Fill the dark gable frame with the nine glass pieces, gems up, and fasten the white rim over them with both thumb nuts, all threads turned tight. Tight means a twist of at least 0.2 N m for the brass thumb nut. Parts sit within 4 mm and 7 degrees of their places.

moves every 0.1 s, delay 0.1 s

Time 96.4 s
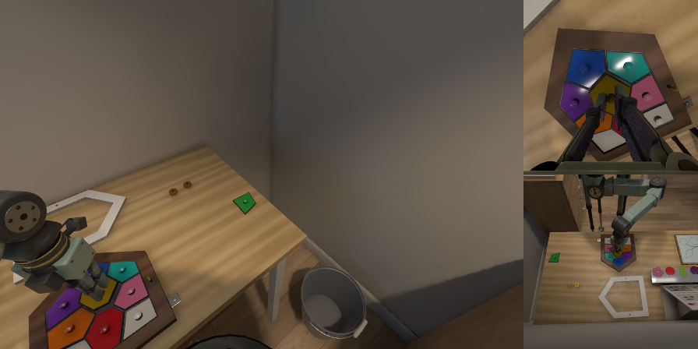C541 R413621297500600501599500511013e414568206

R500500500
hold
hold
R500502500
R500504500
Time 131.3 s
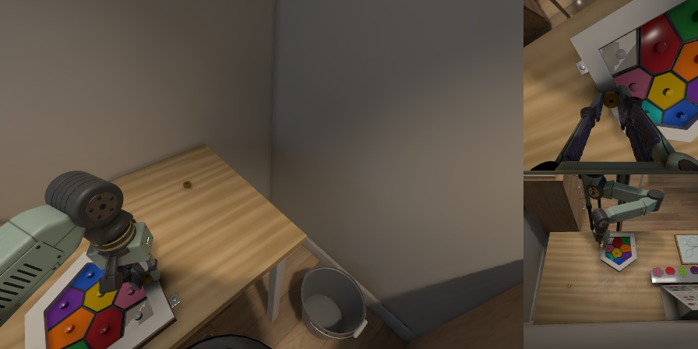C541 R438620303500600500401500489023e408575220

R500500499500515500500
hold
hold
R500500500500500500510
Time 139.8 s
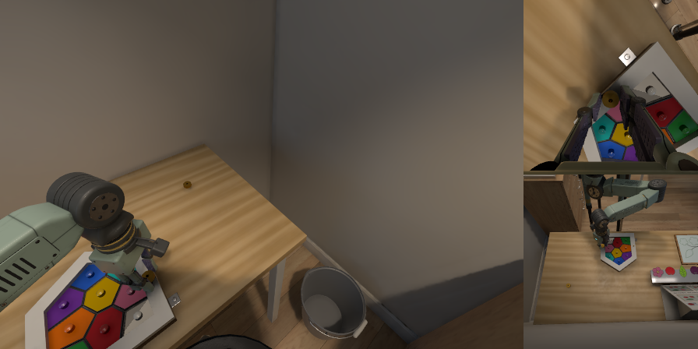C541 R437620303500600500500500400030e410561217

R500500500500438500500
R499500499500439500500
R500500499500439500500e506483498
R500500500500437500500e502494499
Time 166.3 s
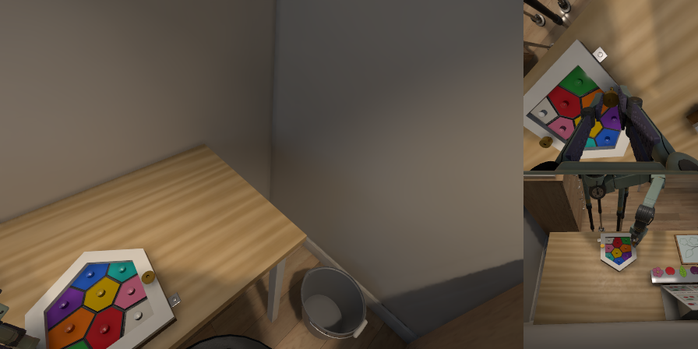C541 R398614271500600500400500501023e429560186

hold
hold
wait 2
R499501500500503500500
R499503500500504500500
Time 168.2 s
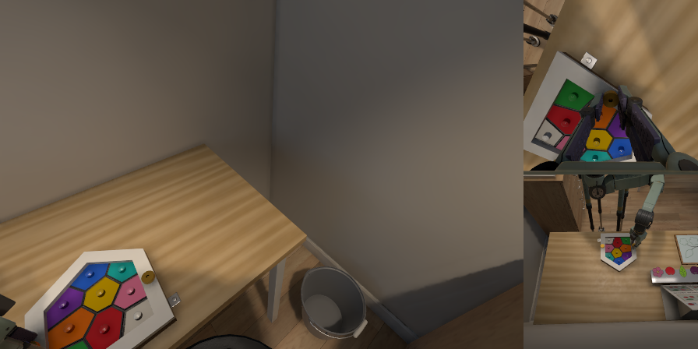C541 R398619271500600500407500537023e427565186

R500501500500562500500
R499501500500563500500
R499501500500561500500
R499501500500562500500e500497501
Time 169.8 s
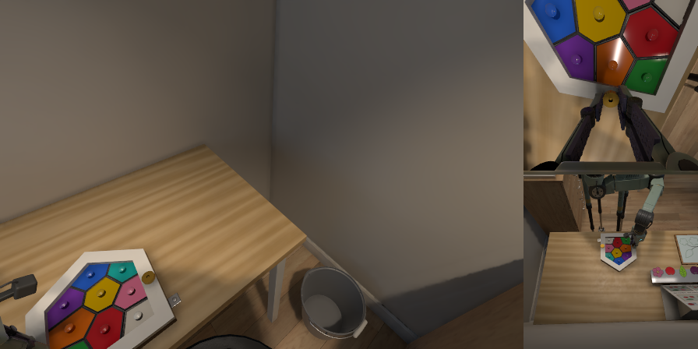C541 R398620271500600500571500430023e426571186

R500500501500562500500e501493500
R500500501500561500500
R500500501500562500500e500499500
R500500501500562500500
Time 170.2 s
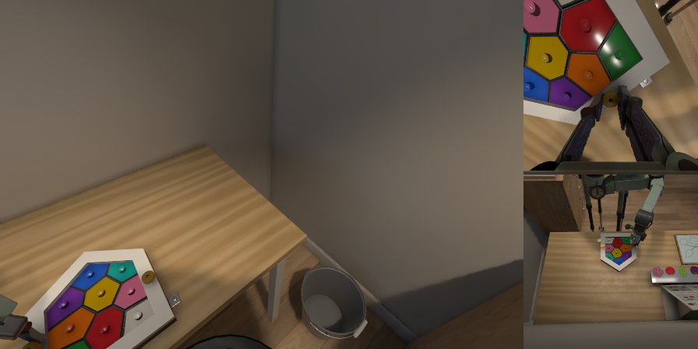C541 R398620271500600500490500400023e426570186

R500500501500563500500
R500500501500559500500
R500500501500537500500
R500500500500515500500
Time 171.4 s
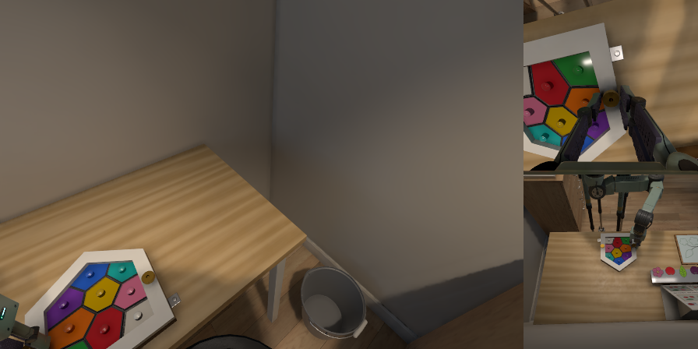C541 R398620271500600500411500455031e425575187

R500500500500453500500
R500500500500441500500
R500500499500438500500
R500500500501438500500
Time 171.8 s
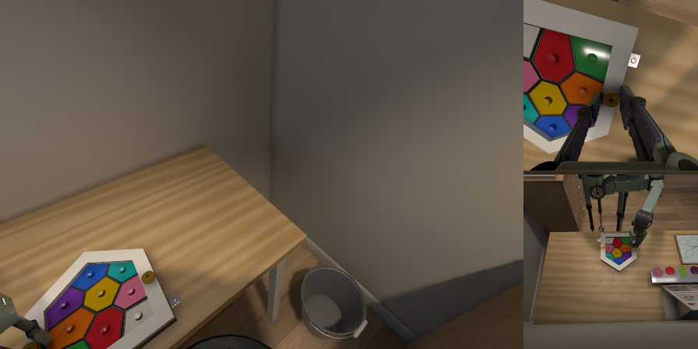C541 R398620271500600499448499414031e426572187

R500499500501437500500
R500500500500439500500
R499500499500438500500
R499500500500437500500
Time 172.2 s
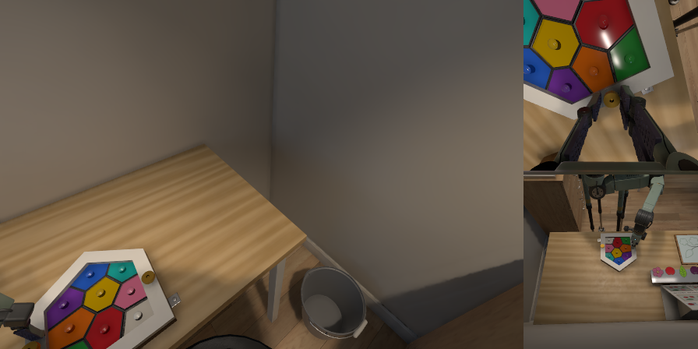C541 R398620271500600500533500406031e427567186

R500499500500438500500
R500500500500438500500
R500500499500438500500
R500500499501438500500
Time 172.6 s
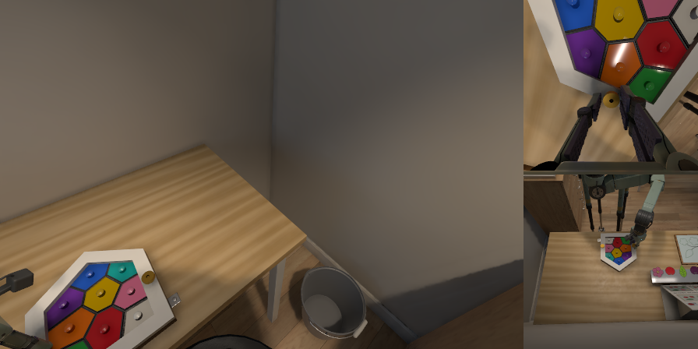C541 R397620271500600499594500466031e428561186

R500500499500438500500
R500500500500437500500
R500499500500439500500
R500500499500438500500e505484502
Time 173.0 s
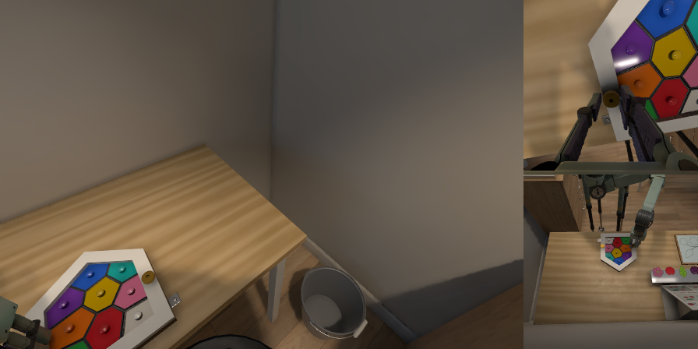C541 R398620271500600500585500552031e430554187

R500500500500438500500e501498500
R501500500500439500500
R500500500500439500500e500501499
R500500500500439500500e499502499
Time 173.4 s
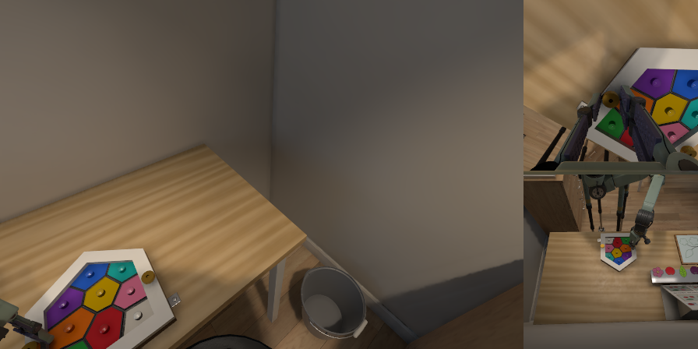C541 R398620271500600500513500599031e431550188

R500500501500439500500e499502500
R501500501500437500500e499503500
R501500500500437500500
R500500500500437500500e503488503
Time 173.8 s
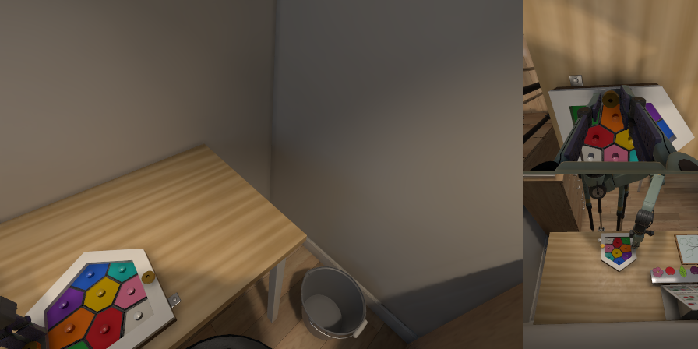C541 R398620271500600500432500573031e431551187

R500500500500443500482e500498501
R500500500500462500500e498508498
R500500500
hold
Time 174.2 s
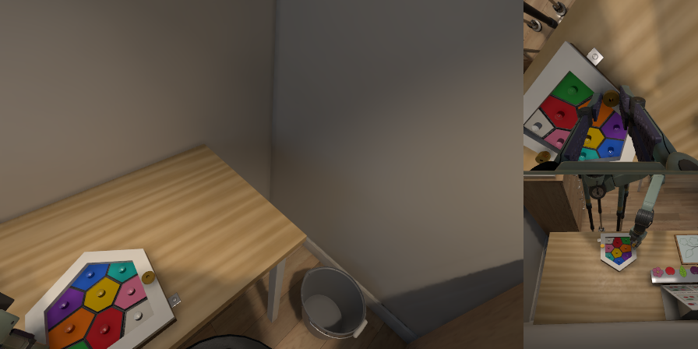C541 R398620271500600500400500506027e431550187

R500500500500500500500
hold
R500500500500504500500
R500500500500525500500
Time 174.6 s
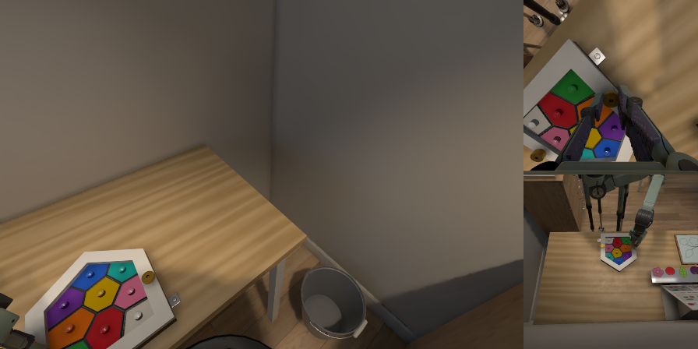C541 R398620271500600500400500503023e431550187

R500500500500548500500
R499500500500560500500
R499500500500562500500e495520497
R499500500500561500500
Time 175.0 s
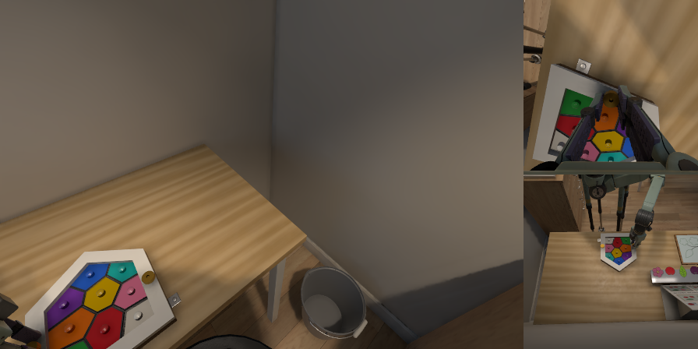C541 R398620271500600500417500556023e430555187

R499500500500561500500
R499500500500562500500
R499500501500561500500
R499500501501562500500
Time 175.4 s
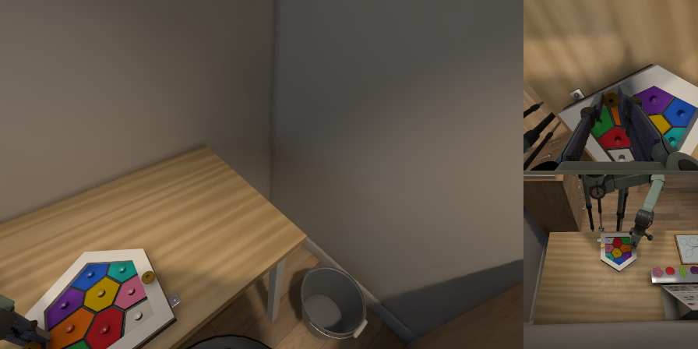C541 R398620271500600500491500600023e428562186

R499500501501562500500
R499500501500563500500e496517501
R500500501500562500500
R500500501500563500500
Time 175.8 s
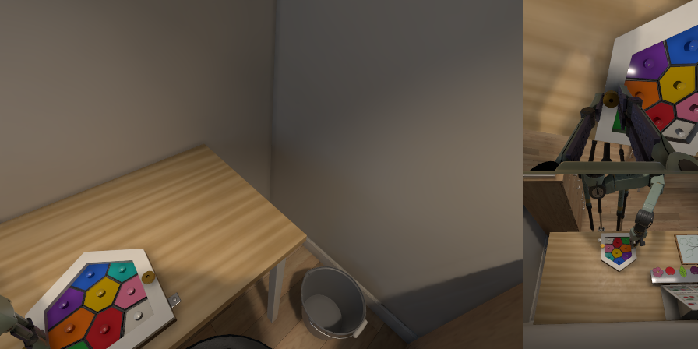C541 R398620271500600500571500570023e427568186

R500500501501562500500
R500500501501562500500e500502500
R500500501500563500500e501492500
R500500501500563500500
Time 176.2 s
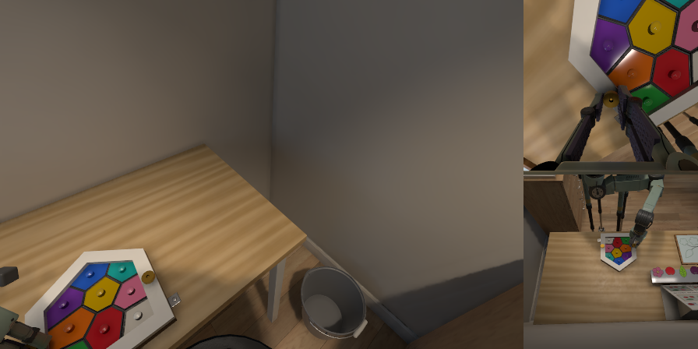C541 R398620271500600500599500489023e426572186

R500500501500561500500
R500500501500563500500
R500500501500562500500e501495499
R500500501500561500500
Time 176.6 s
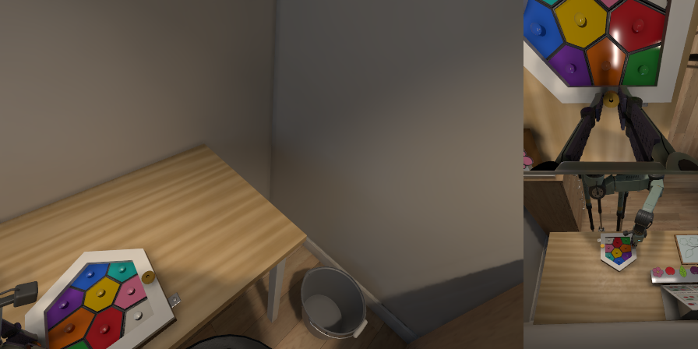C541 R398620271500600500553500415023e426573187

R500500500500562500500
R500500500500562500500
R500500500500563500500
R500500500500562500500
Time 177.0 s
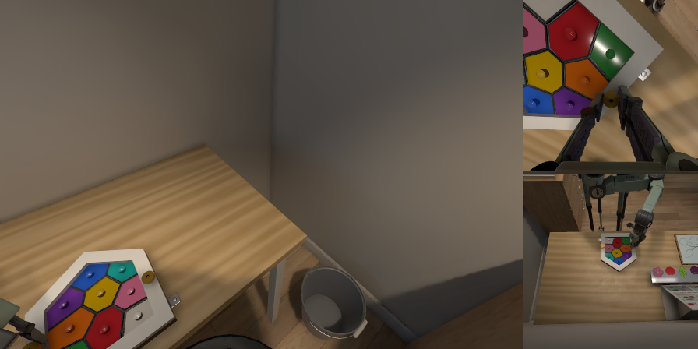C541 R398620271500600500468500405023e426573186

R500500500500558500500
R500500500500538500500
hold
R500500501500503500500
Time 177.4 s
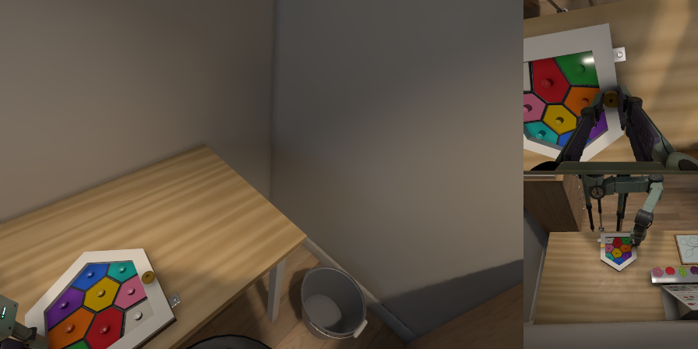C541 R398620271500600500412500452023e425577187

hold
R500500501500500500510
R500500500500500500507
R500500500
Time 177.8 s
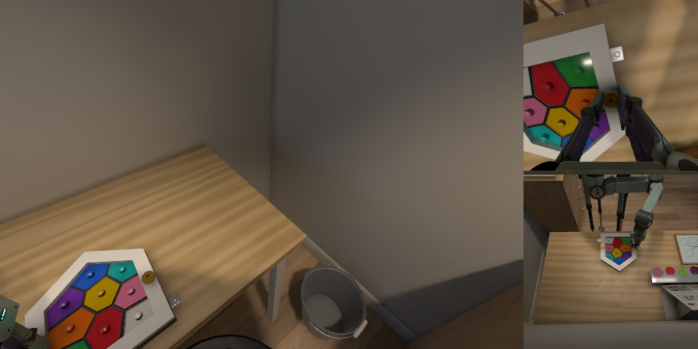C541 R398620271500600500411500455025e425577187

hold
R500500500500496500500
R500500500500475500500
R500500500500453500500
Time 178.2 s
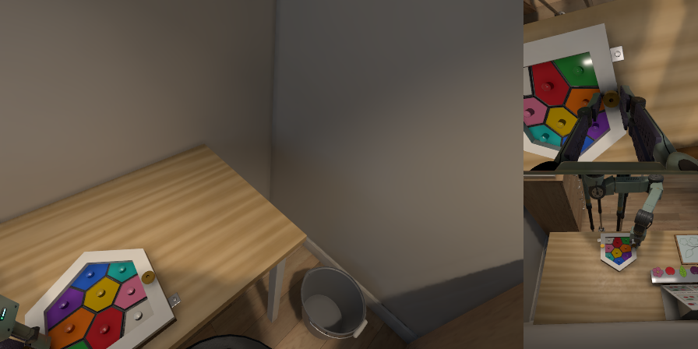C541 R398620271500600500412500453030e425577187

R500500500500441500500
R499500500500438500500
R499500500500438500500
R499500500500438500500
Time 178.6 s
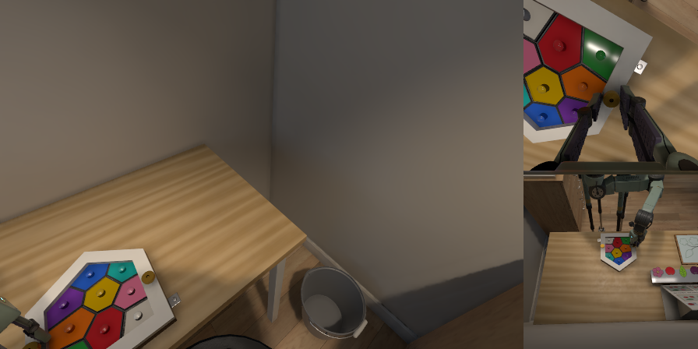C541 R398620271500600500468500405030e426573187

R500500500500438500500
R500500500500438500500
R500500500500438500500
R500500499500438500500
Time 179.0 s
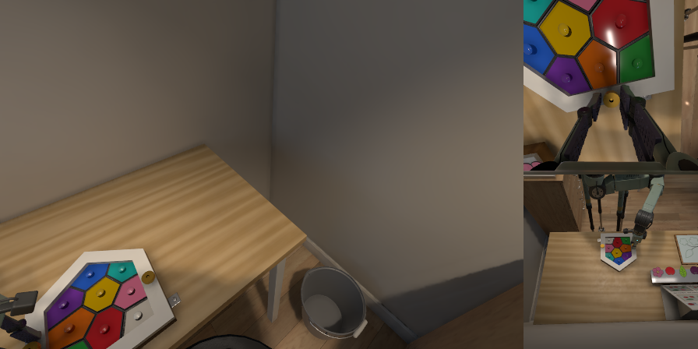C541 R398620271500600500553500415030e426568186

R500500499500438500500
R500500500500438500500
R500500500500439501500
R500499499500438501500
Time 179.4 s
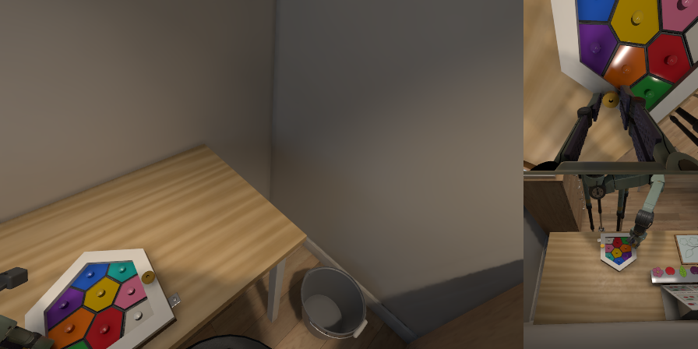C541 R398620271501600500599499488030e428562186

R500499500501437500500
R500500500501439500500
R500500500500439500500
R501500500500438500500
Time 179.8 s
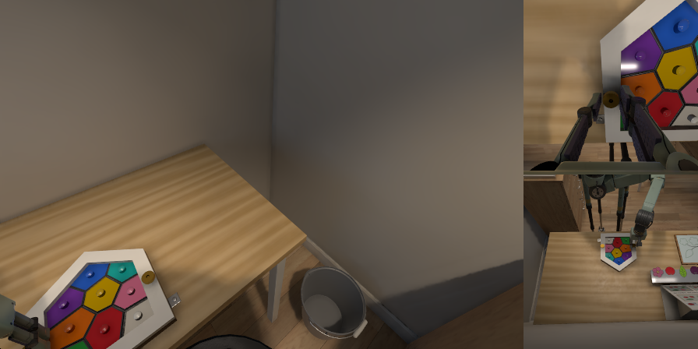C541 R397620271500600500572500569030e430555187

R500500500500438500500e502492501
R500500499500439500500e501498500
R500500500500439500500e501496500
R501500500500437500500e500501500
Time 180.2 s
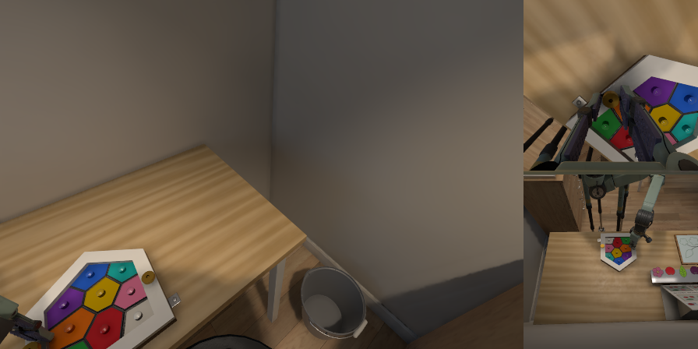C541 R398620271500600500493500600030e431551187

R501500501500438500500
R500500500500439500500e500501500
R500499500500438500500e499503499
R500500500500441500482
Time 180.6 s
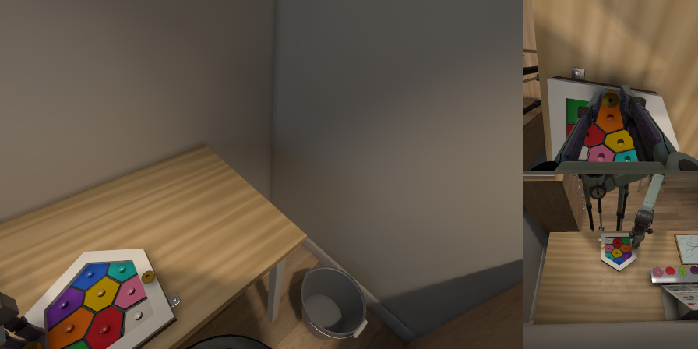C541 R398620271500600500418500558030e431550188

R500500501500462500500
R500500500500486500500
hold
hold
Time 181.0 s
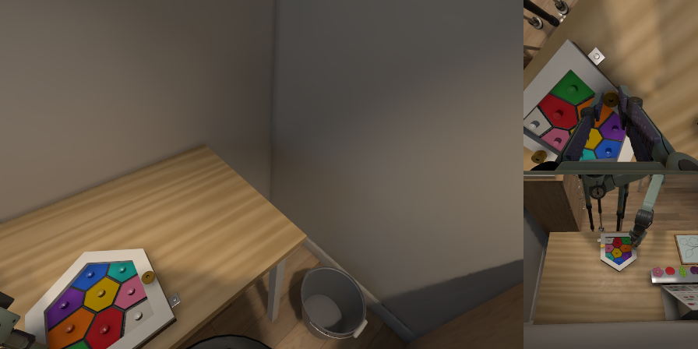C541 R398620271500600500400500505024e431549188

hold
R500500500500504500500
R500500500500524500500
R500500500500547500500
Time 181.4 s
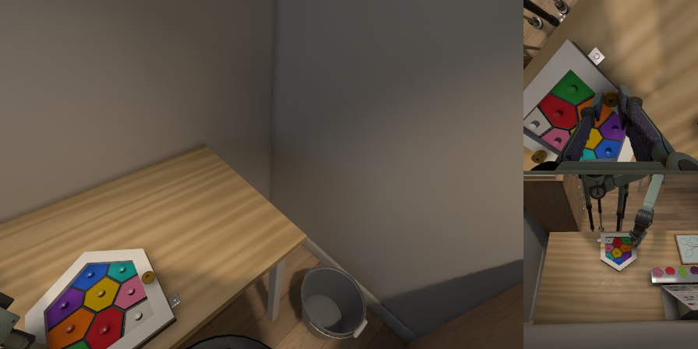C541 R398620271500600500400500507023e431549188

R499500500500560500500
R499500500500561500500e495521496
R499500500500563500500
R499500500500562500500
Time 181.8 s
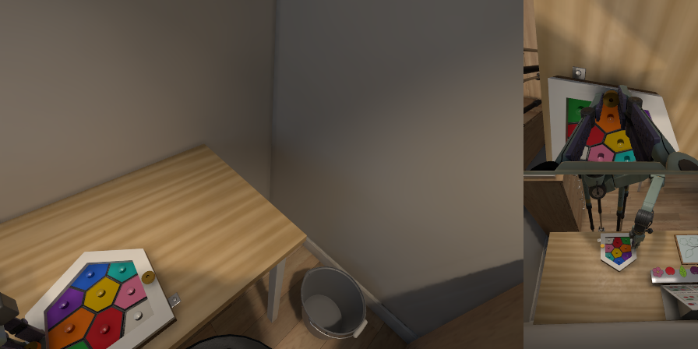C541 R398620271500600500432500574023e430555187

R499500500500562500500
R499501500500562500500
R499501501500561500500
R499501501500562500500
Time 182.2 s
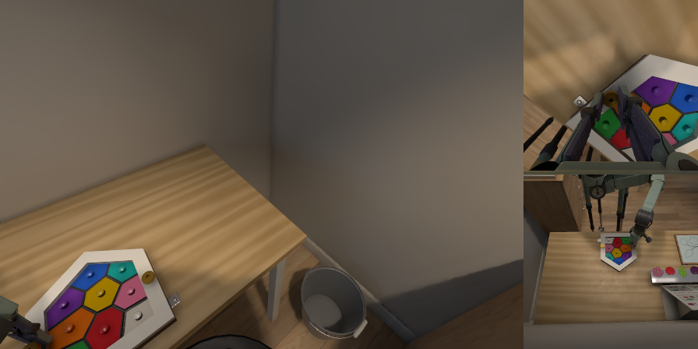C541 R398620271500600500514500599023e428562186

R499501501500562500500
R499501501500561500500e496517501
R499501501500563500500
R499501501500562500500
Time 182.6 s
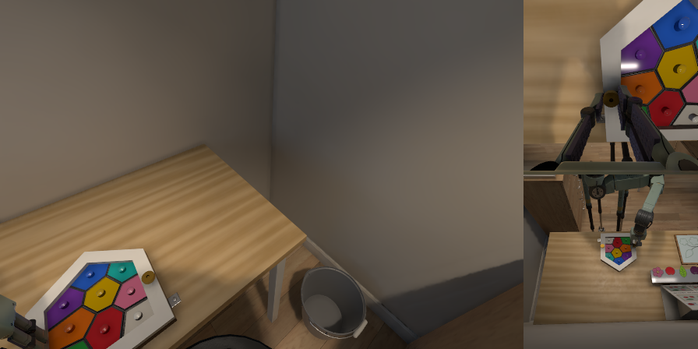C541 R398620271500600500586500551023e427568186

R500501502500562500500
R500501502500562500500e498505502
R500501501500563499500e500495501
R500501501500562499500
